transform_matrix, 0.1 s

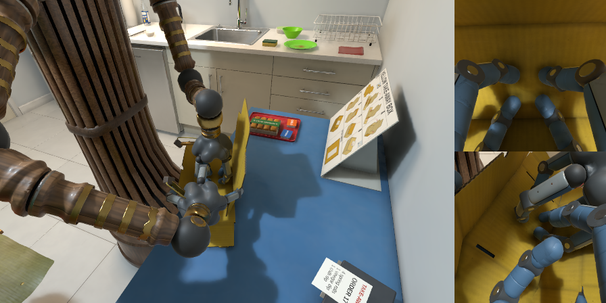R 516 -253 838, -32 84 -44, 92 38 5, 187, tips 0 -107 171, 45 0 179, -9 99 179, 29 0 135. L 494 -163 801, 0 0 -100, -92 38 0, 40, tips 0 28 179, 30 -1 178, 0 -32 178, -26 -3 178. Base. Camera 802 -721 1408, -33 71 -62, 92 39 -3
right matrix: -0.206 0.925 -0.320 0.516 0.389 0.377 0.840 -0.253 0.898 0.048 -0.437 0.838; gripper: 0.187; thumb: 0.000 -0.107 0.171; index: 0.045 0.000 0.179; middle: -0.009 0.099 0.179; ring: 0.029 0.000 0.135
left matrix: -0.381 -0.924 -0.004 0.494 -0.924 0.381 0.001 -0.163 0.000 0.004 -1.000 0.801; gripper: 0.040; thumb: 0.000 0.028 0.179; index: 0.030 -0.001 0.178; middle: 0.000 -0.032 0.178; ring: -0.026 -0.003 0.178
base: 0.000 0.000 0.000

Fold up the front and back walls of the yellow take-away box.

right matrix: -0.214 0.921 -0.327 0.515 0.385 0.387 0.838 -0.252 0.898 0.054 -0.437 0.838; gripper: 0.172; thumb: 0.000 -0.110 0.171; index: 0.046 0.000 0.179; middle: -0.005 0.093 0.181; ring: 0.029 0.000 0.136
left matrix: -0.383 -0.924 0.002 0.495 -0.924 0.383 -0.002 -0.162 0.001 -0.003 -1.000 0.792; gripper: 0.045; thumb: 0.000 0.031 0.179; index: 0.031 -0.002 0.177; middle: 0.001 -0.034 0.178; ring: -0.027 -0.008 0.178
